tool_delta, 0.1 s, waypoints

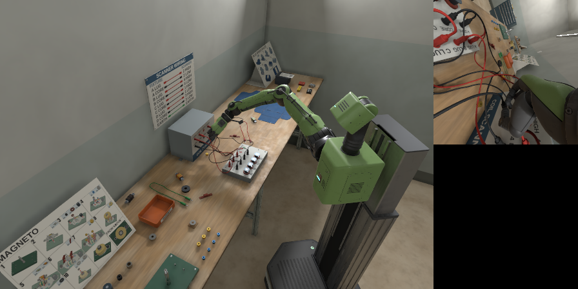R -48 950 1307, -56 81 17, -41 -10 -91, 1, tips 18 35 106, 19 56 108, 6 45 63, -10 44 56. Base. Camera 1059, -1 61 79, 100 1 0

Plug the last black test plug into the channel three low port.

R500499503500497501499t501509495i501491495m500500500r500500500 B500500500
